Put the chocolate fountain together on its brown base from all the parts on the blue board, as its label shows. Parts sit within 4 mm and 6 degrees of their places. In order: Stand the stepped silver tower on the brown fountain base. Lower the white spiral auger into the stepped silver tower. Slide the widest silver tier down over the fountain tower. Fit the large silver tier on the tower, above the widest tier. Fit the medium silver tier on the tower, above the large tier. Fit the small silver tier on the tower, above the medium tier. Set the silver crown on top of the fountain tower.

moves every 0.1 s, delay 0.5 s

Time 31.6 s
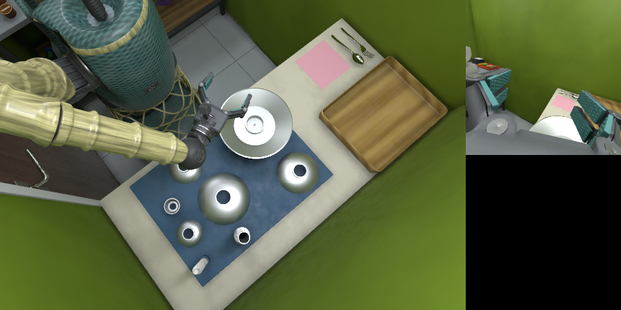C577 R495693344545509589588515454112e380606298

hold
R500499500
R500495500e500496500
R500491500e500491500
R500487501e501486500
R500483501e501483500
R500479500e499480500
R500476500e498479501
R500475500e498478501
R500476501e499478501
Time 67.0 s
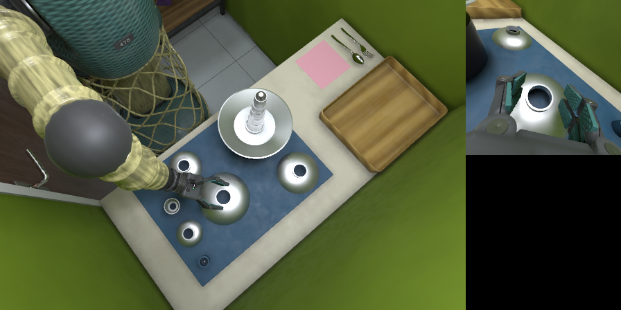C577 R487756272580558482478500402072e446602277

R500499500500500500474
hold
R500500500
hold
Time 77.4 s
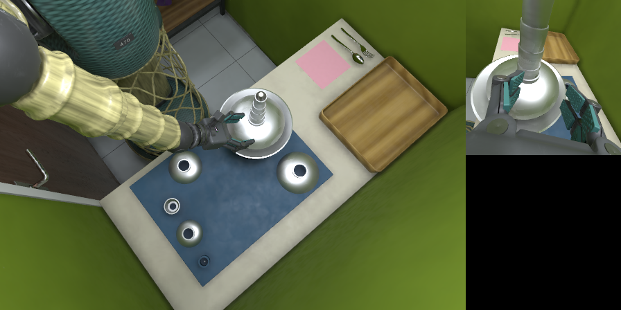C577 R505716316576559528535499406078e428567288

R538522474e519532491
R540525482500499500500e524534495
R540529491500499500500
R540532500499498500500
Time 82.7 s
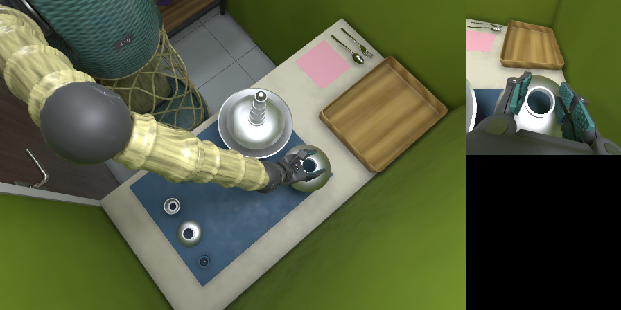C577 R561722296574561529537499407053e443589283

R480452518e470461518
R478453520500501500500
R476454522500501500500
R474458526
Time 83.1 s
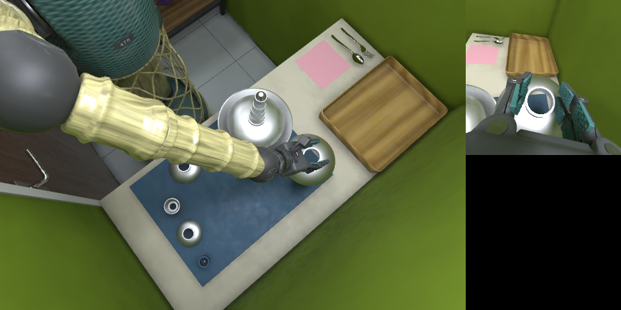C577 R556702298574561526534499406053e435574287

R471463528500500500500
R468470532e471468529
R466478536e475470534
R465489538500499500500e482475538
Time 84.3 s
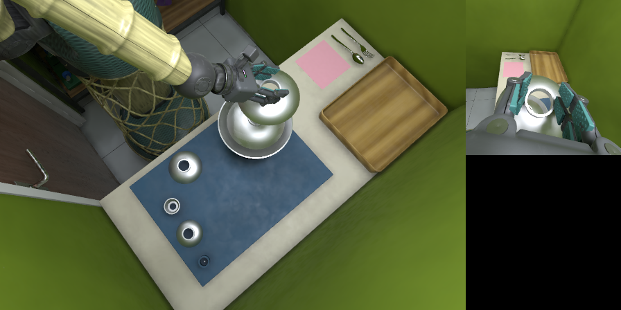C577 R519663333575561525532499405053e404532326

R499533500e526519487
R500532500e524520483
R500531500e525520489
R500525500e521515497
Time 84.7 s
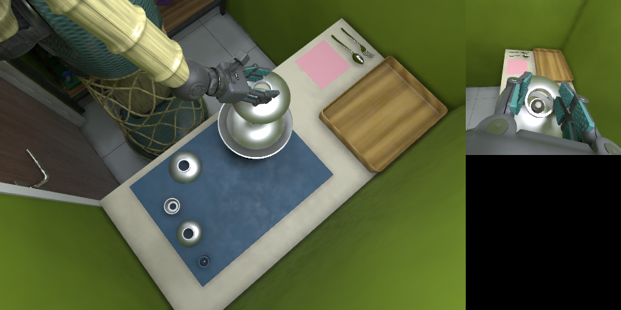C577 R518673334575561526533500406053e412535328

R499518501e516511501
R499510501e509506501
R499505500e505503501
Re502501501
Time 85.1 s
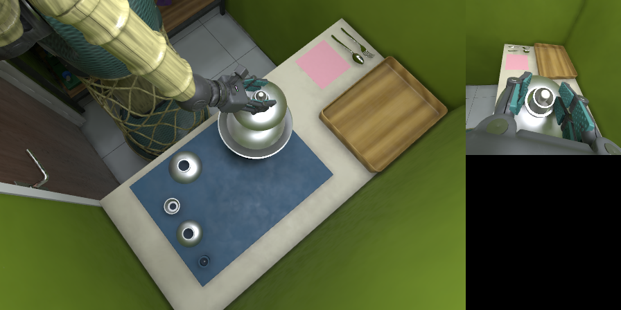C577 R518688335575561526533500406053e424543322

hold
hold
hold
hold
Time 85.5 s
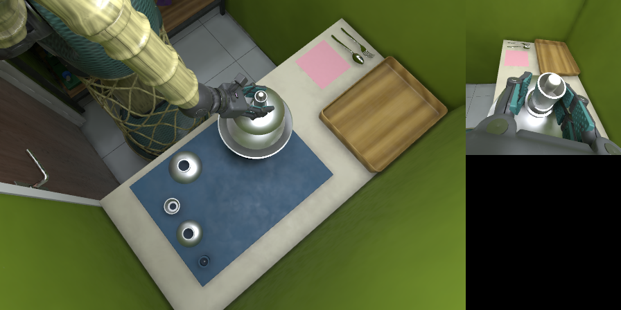C577 R518697335575561526533500406053e431549321

R500500500
R500501500
R500502500
R500503500
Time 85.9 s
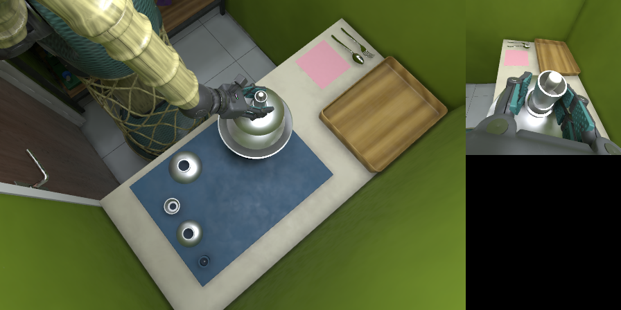C577 R518697335575561526533500406053e432549322

R500503500e502502497
R500503500e499503491
R500503500e498504489
R500504500e500505490
R500505500e502505492
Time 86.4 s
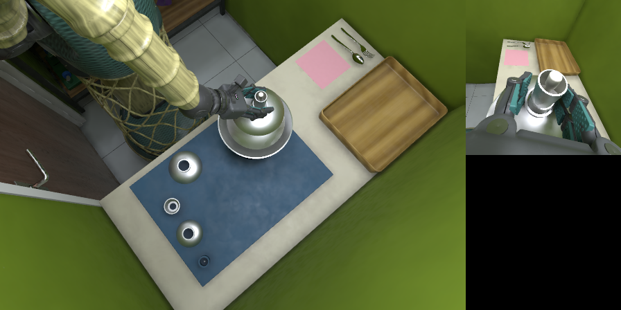C577 R518698335575561526533500406053e432549322

R500506500e502505493
R500505500e503504495
R500505500e504504497
R500505500e505504499
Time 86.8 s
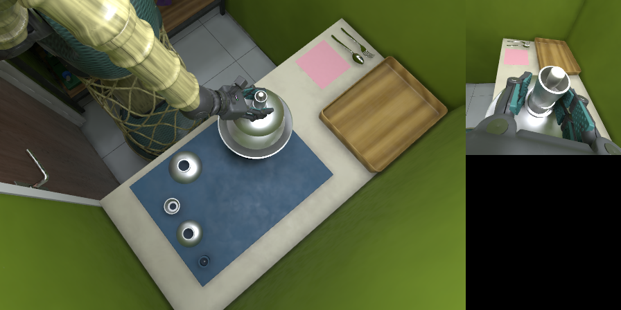C577 R518700334575561526533500406053e433551319

R500506501e504504500
R500505501e504503501
R499505500499500500500e505504500
R500505500
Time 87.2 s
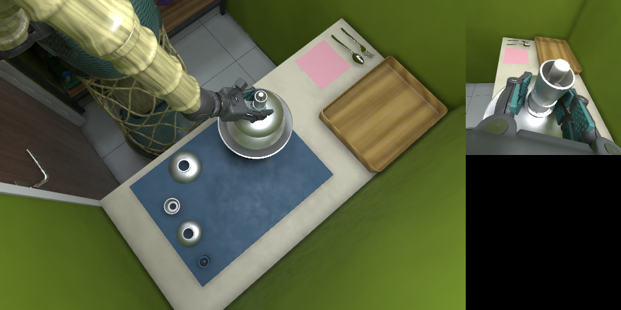C577 R518702334575561526533500406053e434553316

R500506500
R500506500
R499505501
R499505501
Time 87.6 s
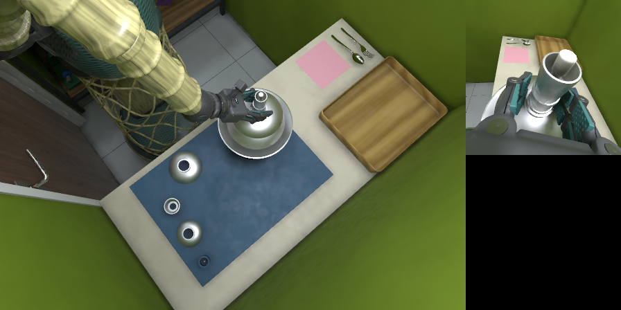C577 R518705334575561526533500406053e436555316

R500504500
hold
R500500500
hold
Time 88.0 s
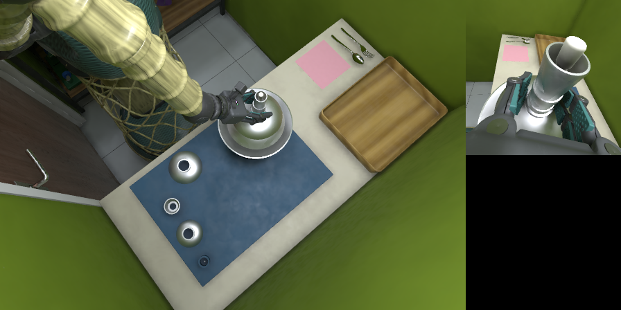C577 R518708334575561526533499406053e438557316

hold
R500500501500500500525
hold
R500500500
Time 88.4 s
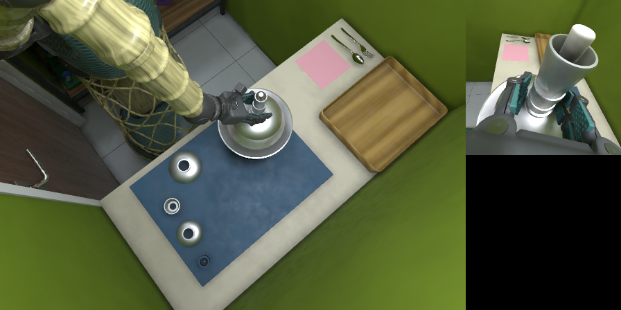C577 R518709334575561526533499406053e439558315

hold
R497499499
R492498498
R484496495
R477493492
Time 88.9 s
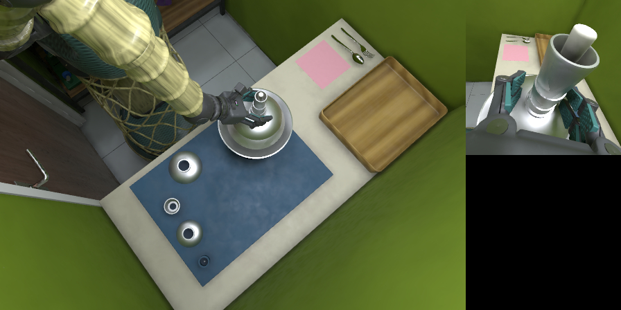C577 R518709335575561526533499406078e440558315

R470495489
R466500487500500501500
R463508484500501501495
R462517480500501502500
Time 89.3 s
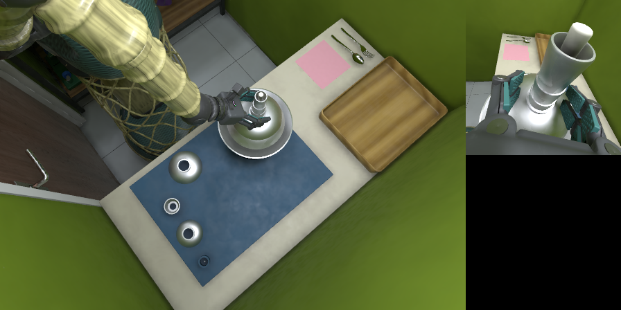C577 R514708333575561526533499406078e437557314

R462526478500502502500
R465530477499502502500
R466532478499502502500
R467532479499502502500
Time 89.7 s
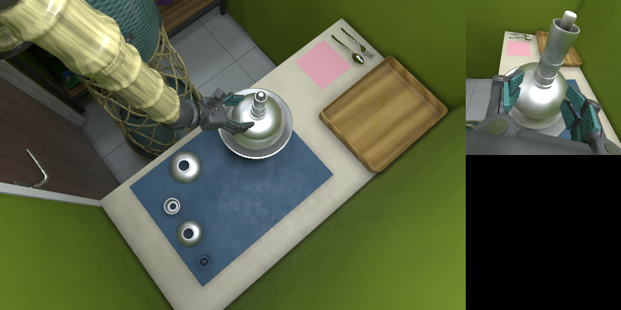C577 R502707328575562525533499406078e432554310

R466533479499503502500
R466533479
R465533480500503502500
R464532482500504502500
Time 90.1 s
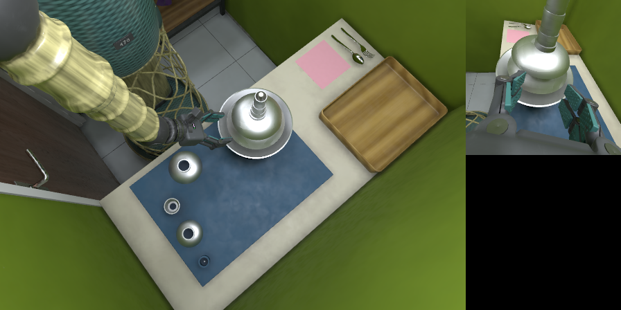C577 R484720317574564523530499405073e433563297

R462531485499504501500
R461529487499504501500e498535473
R464525489500504501500e496532476
R469519492500503501500
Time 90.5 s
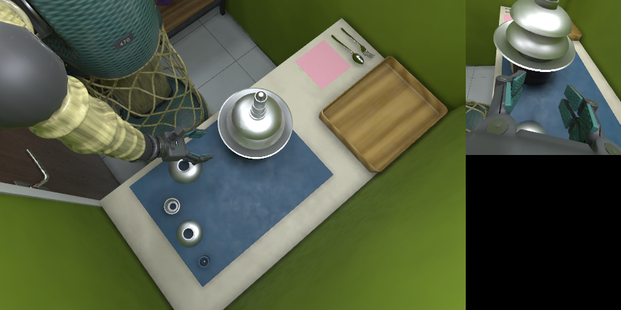C577 R469734307573565520527499404073e434577283

R476513495499503501500
R483509498
R490506499500501501500
R495503499
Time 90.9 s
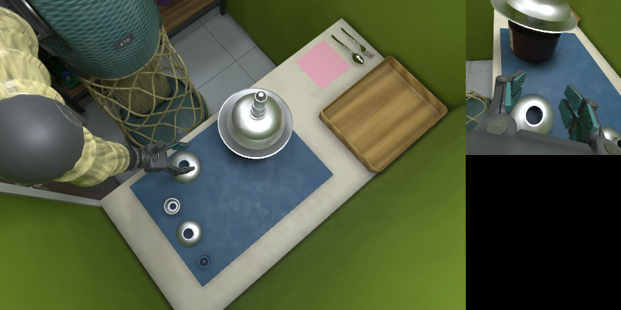C577 R453747301573566516521499402073e433593270

R498501499500501500500
hold
hold
hold
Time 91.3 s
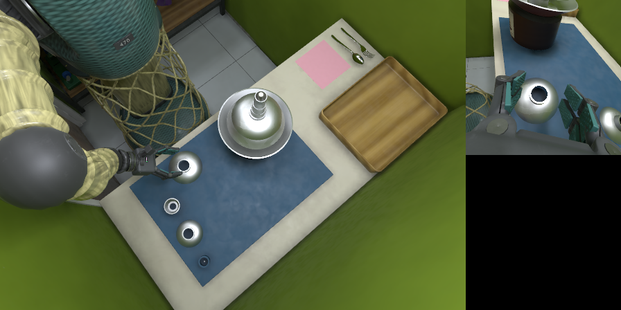C577 R445751299573567513519499402073e431598265

hold
R505505502
R509510502500500500488
R514516503
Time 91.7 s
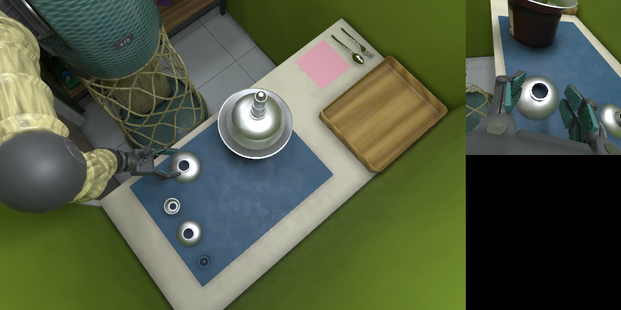C577 R444752299573567513518499402073e430600264

R517520503
R515518503
R510513502
R506507501
R503503501
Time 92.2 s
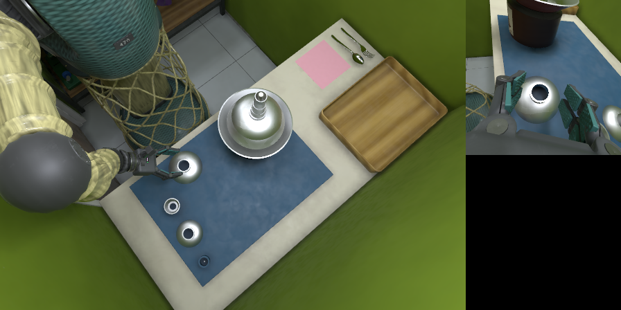C577 R446754299573567513518499402067e432602264

R501501501
Re505499503
R500500500500500500474
hold
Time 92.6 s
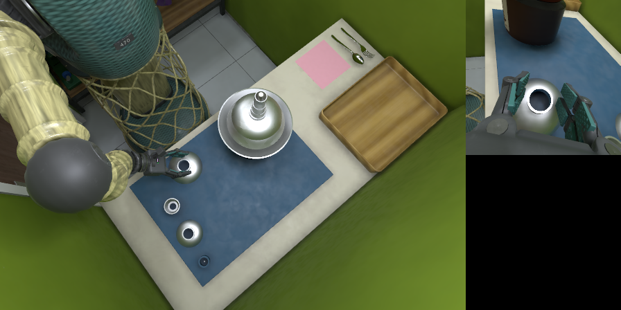C577 R452762301573567513518499402061e437610265

hold
hold
R500499500
R500495501
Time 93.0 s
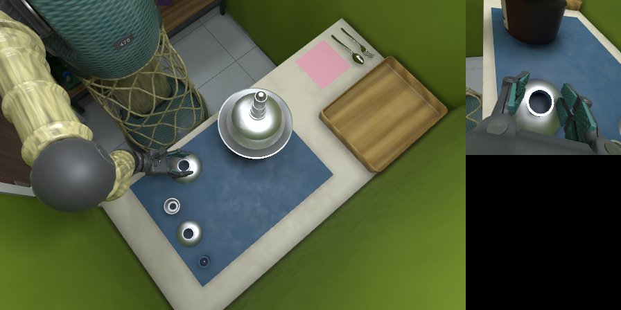C577 R453763301573567513518499402061e438610265

R500490501
R500485500
R500482500
R500484500
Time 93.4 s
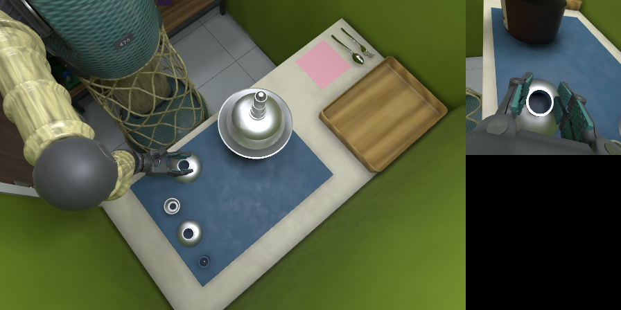C577 R453763301573567513518499402048e438610265

R500489501
R500494501
hold
hold
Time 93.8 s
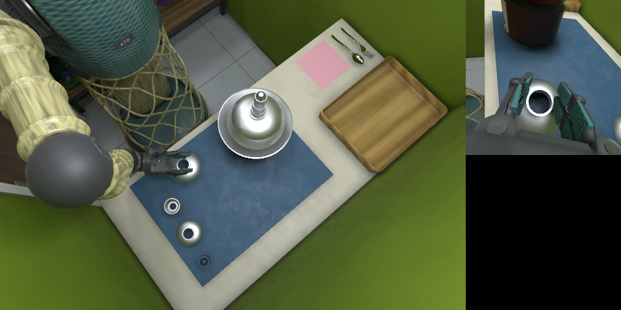C577 R453759301573567513517499402048e437606266

R504494500500499500500
R509488500
R514479500
R519472501500499500500
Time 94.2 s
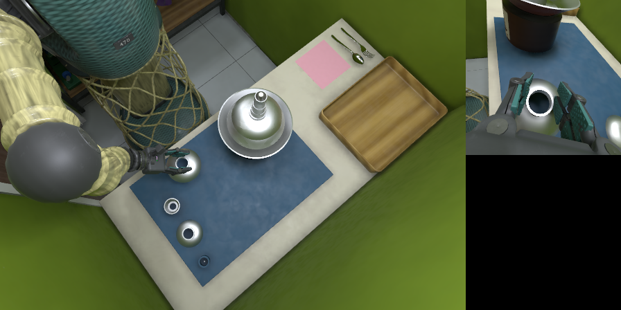C577 R453754301573567513518499402048e435600268

R524463501500498500500
R527457502500498500500e491449532
R528454503500498500500
R528453504500498500500
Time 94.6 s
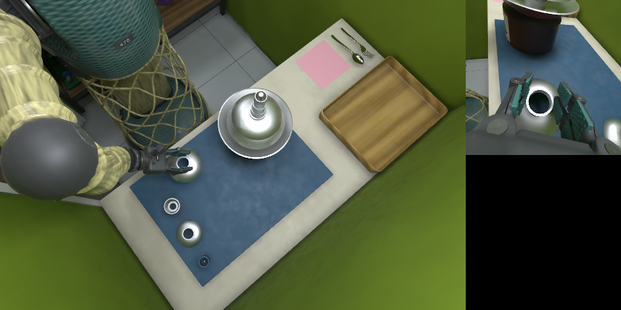C577 R455751301573567513518499402048e435597269

R527452505500498499500
R525452506
R524451508500499499500
R523451510500499500500
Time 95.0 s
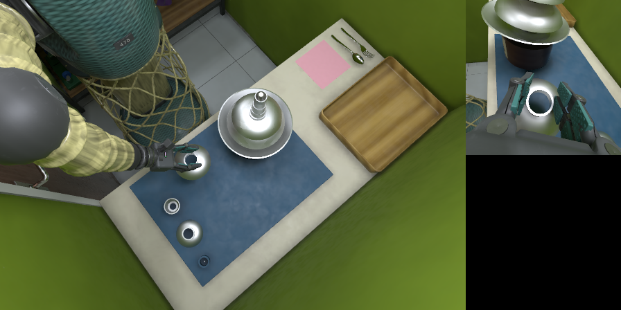C577 R464736301573567515520499402048e432578280

R522451511
R521451512
R520451513
R520451515501499499500
